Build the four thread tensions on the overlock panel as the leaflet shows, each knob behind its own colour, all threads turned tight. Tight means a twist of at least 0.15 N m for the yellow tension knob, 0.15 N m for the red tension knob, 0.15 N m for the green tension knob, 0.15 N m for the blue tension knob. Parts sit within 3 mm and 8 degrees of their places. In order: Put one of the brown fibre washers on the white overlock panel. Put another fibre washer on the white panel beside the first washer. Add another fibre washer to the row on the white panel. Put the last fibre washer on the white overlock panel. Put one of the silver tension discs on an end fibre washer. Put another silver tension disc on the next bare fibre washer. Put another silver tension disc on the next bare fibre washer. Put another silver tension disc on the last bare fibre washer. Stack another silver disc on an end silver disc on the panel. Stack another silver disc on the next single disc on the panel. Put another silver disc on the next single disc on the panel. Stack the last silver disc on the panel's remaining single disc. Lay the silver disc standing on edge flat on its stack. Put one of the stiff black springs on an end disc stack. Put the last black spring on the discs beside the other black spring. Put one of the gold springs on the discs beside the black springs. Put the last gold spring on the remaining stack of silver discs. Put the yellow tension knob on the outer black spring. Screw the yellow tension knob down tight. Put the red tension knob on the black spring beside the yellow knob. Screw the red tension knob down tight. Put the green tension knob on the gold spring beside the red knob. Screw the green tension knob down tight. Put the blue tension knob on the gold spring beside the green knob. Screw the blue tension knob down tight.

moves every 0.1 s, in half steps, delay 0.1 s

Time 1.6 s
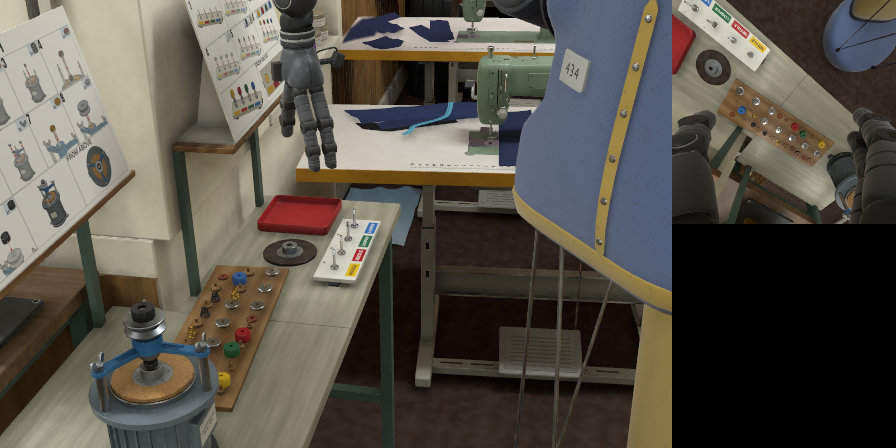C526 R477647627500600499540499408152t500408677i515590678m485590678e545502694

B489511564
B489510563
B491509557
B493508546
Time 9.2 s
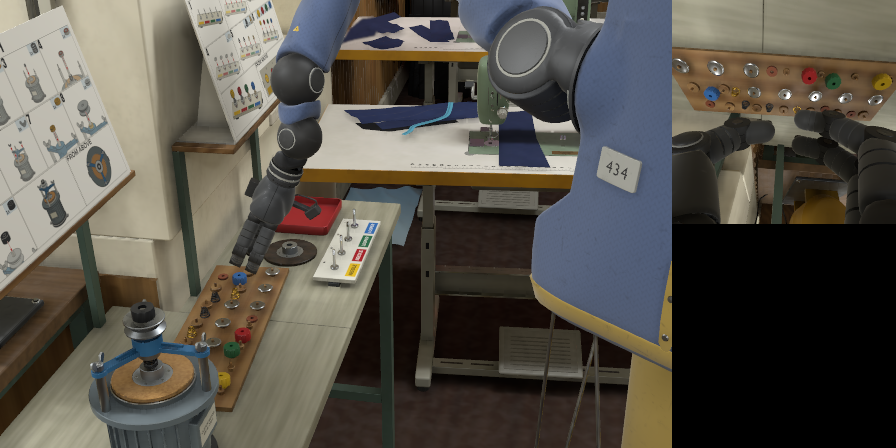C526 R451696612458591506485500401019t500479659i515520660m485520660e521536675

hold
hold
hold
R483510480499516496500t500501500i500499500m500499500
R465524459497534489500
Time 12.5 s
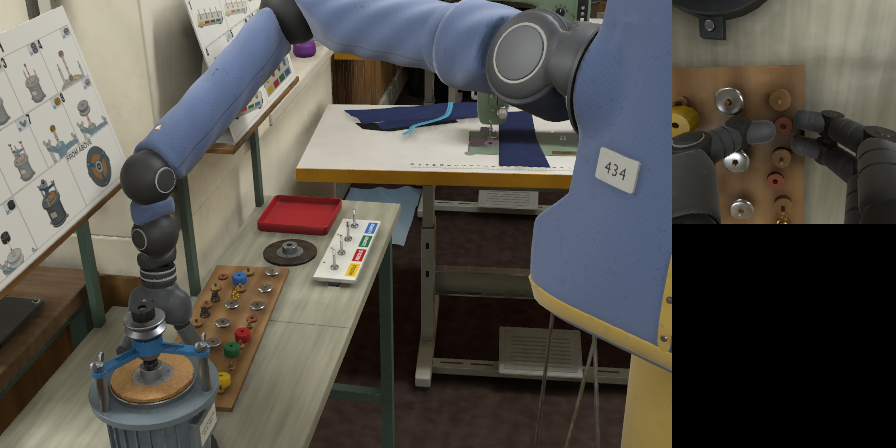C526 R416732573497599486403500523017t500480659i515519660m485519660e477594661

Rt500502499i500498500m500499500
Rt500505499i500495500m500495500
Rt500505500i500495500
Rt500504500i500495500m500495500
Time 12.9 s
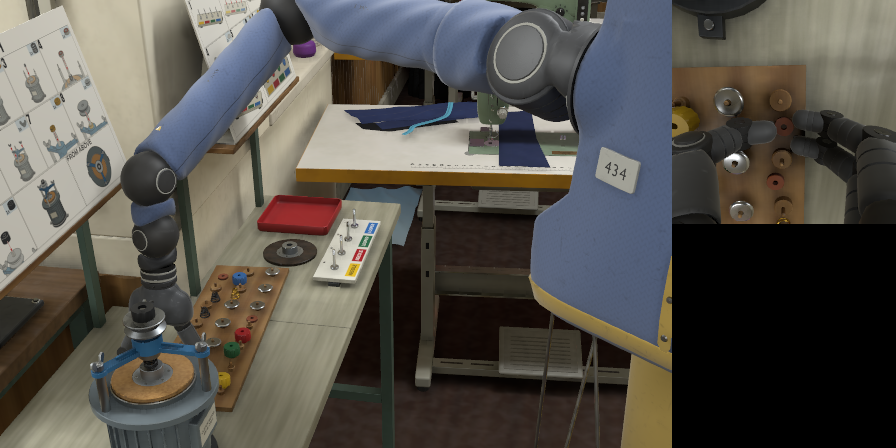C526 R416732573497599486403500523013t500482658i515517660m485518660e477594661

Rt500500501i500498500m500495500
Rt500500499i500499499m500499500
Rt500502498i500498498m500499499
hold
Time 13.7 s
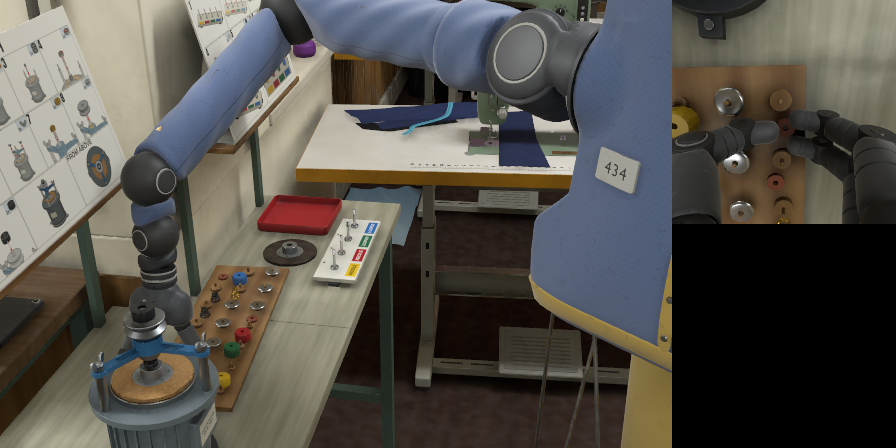C526 R416732573497599486403500523009t500483659i515514660m485514660e477594661

R503488500
R501482499
R504480501
R518474510500494500500
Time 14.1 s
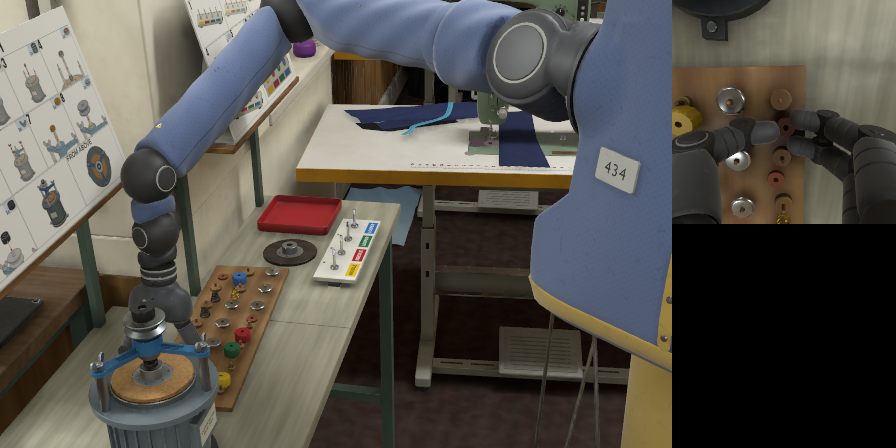C526 R416730573496599486403500523008t500484659i515515661m485514660e478592662

R535470522500488500500
R559474540500478500500
R578482555500468500500
R590488561500462500500e541424522
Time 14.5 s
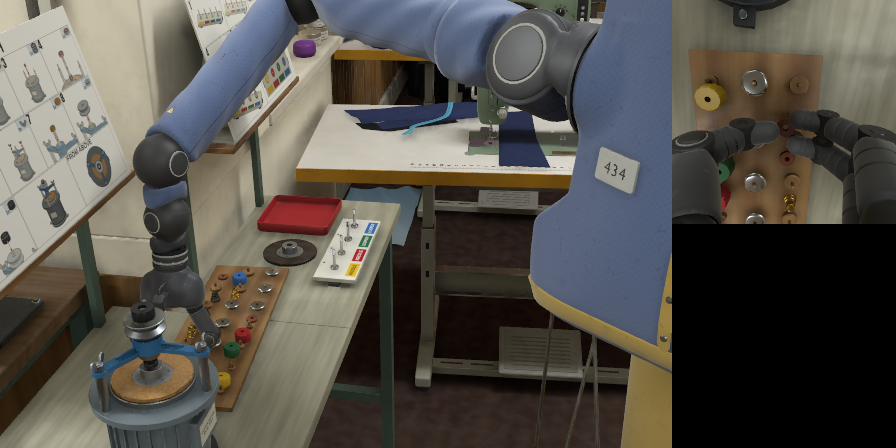C526 R425725580498599486401499511008t500484659i515515661m485514660e484578666

R591488562500456497500
R588488562500452497500
R588488565499448499500
R581486572499446499500
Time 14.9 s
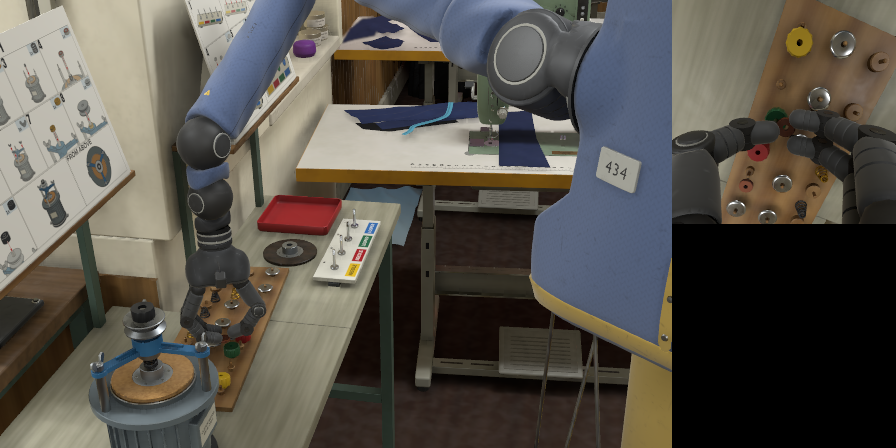C526 R443723592502599487402500481008t500484659i515515661m485514660e491565668

R572486583499442499500
R561484589499442499500
R555484594500442497500
R551484595501442499500
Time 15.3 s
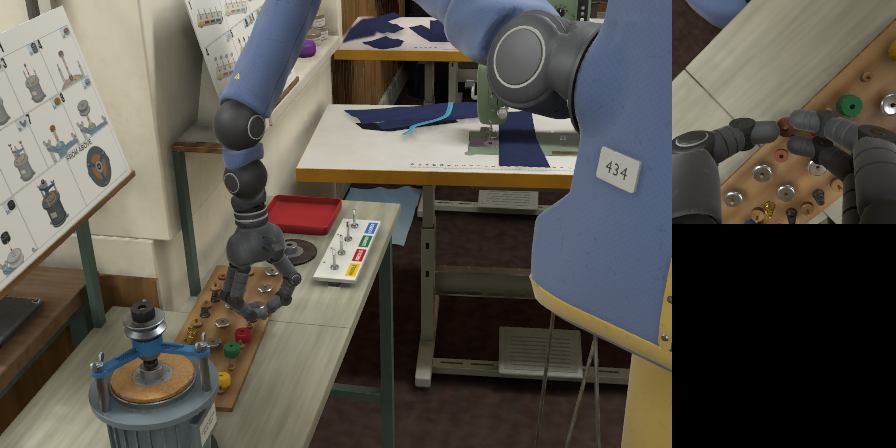C526 R459721609508599489419499441008t500484659i515515661m485514660e499548668

R552484594501442499500
R554484596501444499500
R554484596500446500500
R552484594500448500500
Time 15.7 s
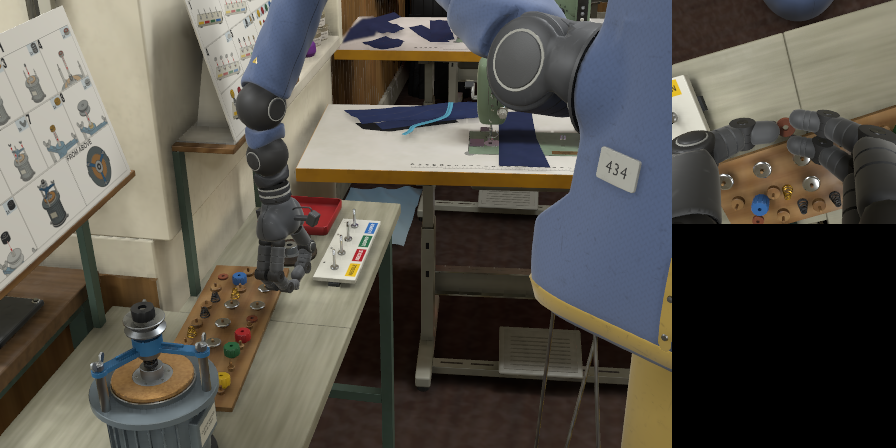C526 R472718633512599494457500410008t500484659i515515661m485514660e505532665

R554484593501452499500e514468492
R553486588501460499500
R547488580501466499500
R540490570501474499500
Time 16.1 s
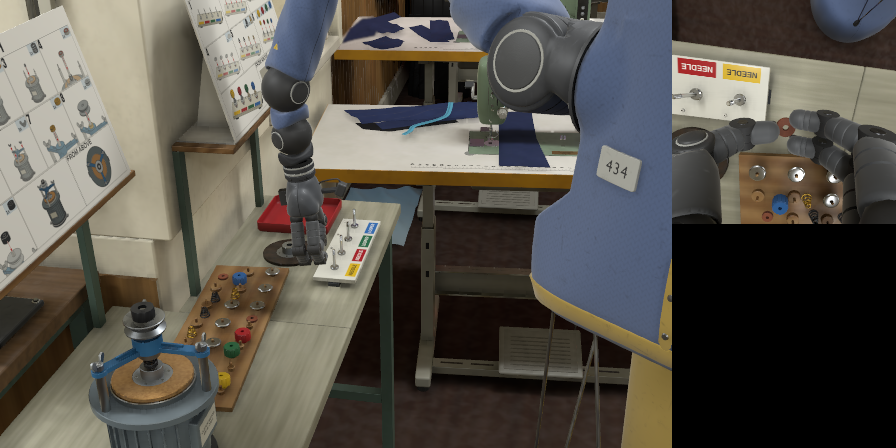C526 R483715654514599499490500401008t500484659i515515661m485514660e509524662

R532494556500482500500
R521504536500490500500
R512512519500494500500
R507508507
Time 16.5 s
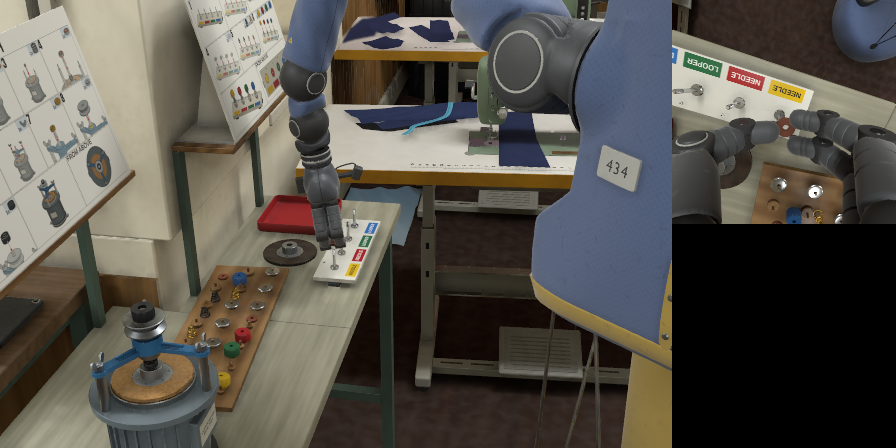C526 R489715664514599500502500400008t500484659i515515661m485514660e510523662

hold
hold
hold
R501498499
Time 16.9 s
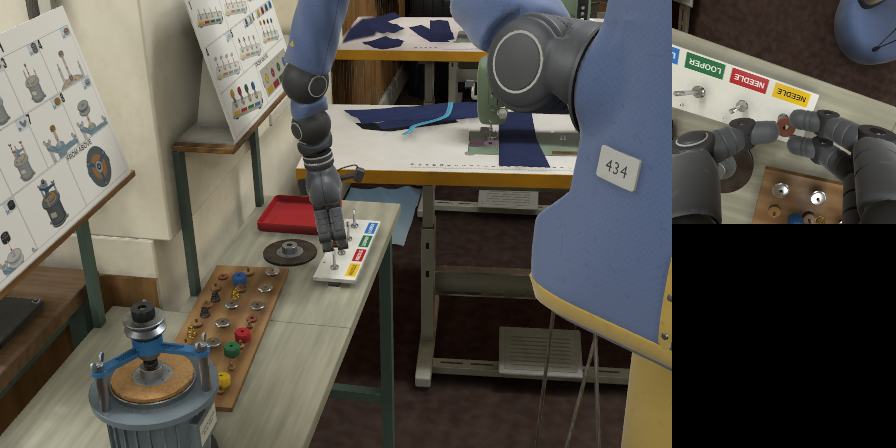C526 R490717665514599500503500400008t500484659i515515661m485514660e509524662

hold
R500500500
hold
hold
hold
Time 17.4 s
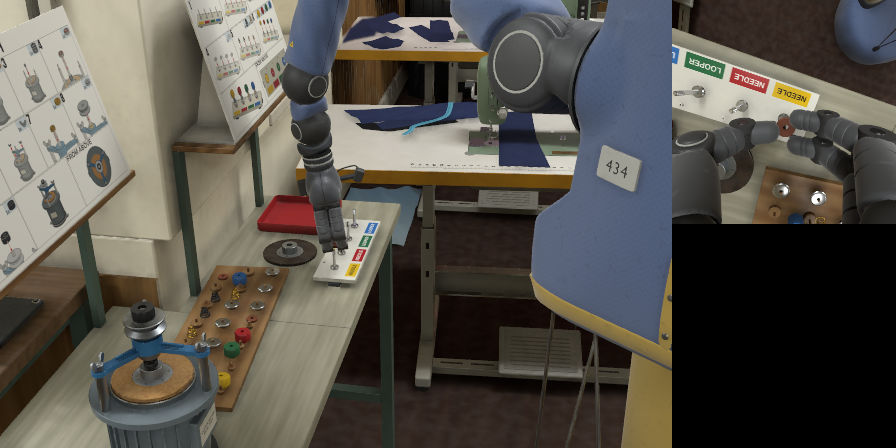C526 R490717665514599500503500400008t500484659i515515661m485514660e509524662

R497496500
R493496501
R494500500
R499504499
R501506499
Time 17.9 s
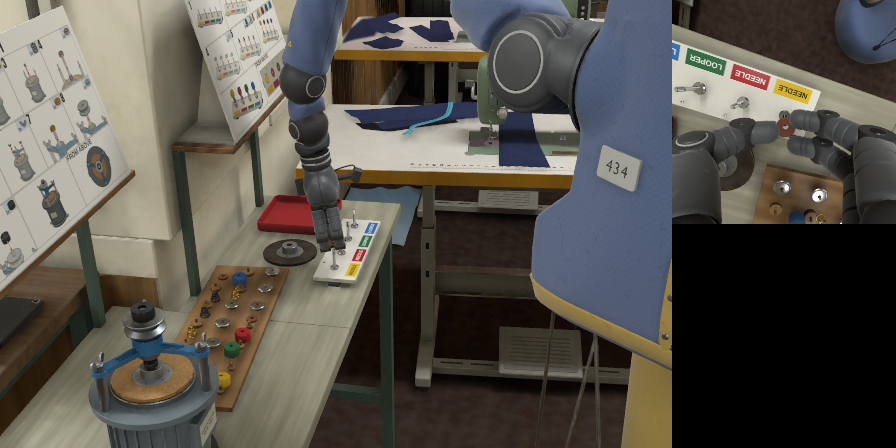C526 R488717665514599500503500400008t500484659i515515661m485514660e509525662

R503506500
R503506500
R501506499
R501506499
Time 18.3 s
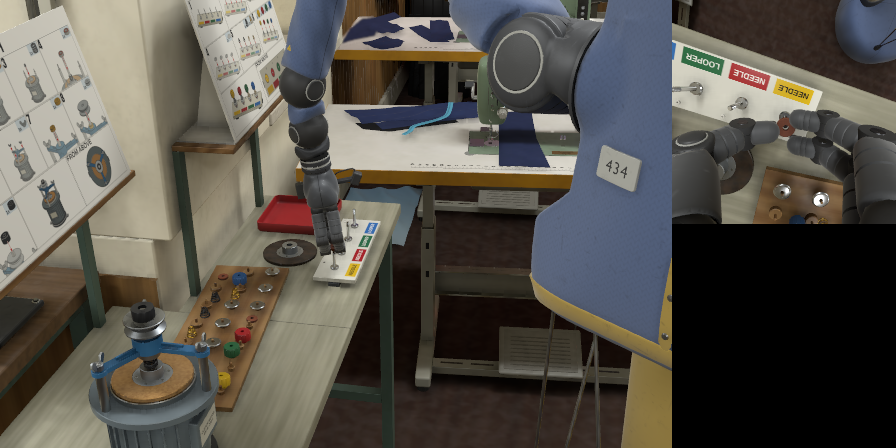C526 R488719665514599500503500400008t500484659i515515661m485514660e508527663

R501508499
R501514499
R501518499
R501520499
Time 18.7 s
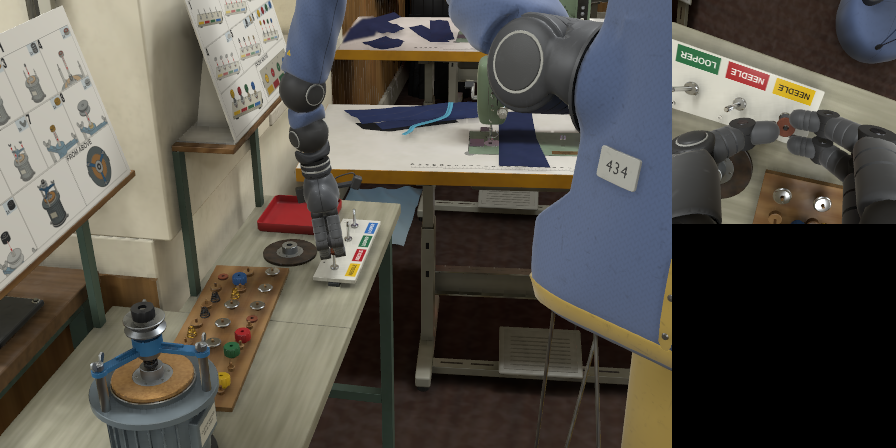C526 R488722665514599500503500400008t500484659i515515661m485514660e507529664

R501520499
R501518499
R503518500
R503512500501500501500
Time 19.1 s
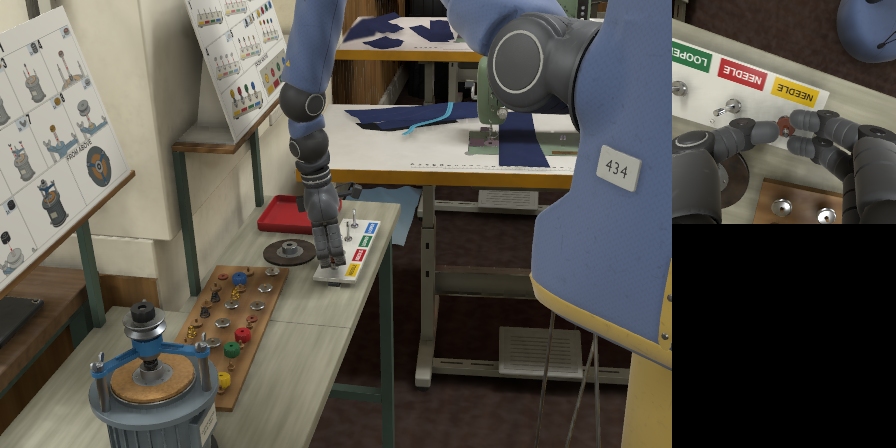C526 R488727665514599500503500400008t500484659i515515661m485514660e504534665

R501504499t500502499m500499500
Rt500501500i500499500
R501498499t500499500i500501500m500501500
Rt500498500i500503500m500503500
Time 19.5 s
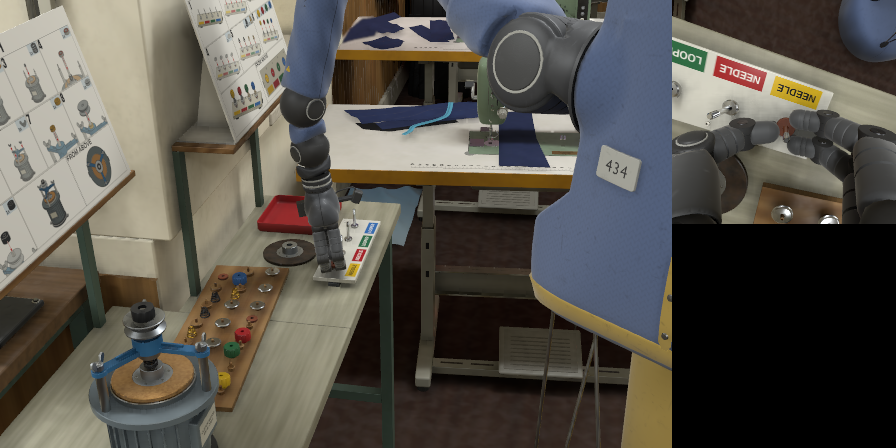C526 R488729665514599501503500400008t500484659i515515661m485514660e503535665

Rt500496500i500504500m500504500
Ri500504500m500504500
hold
hold
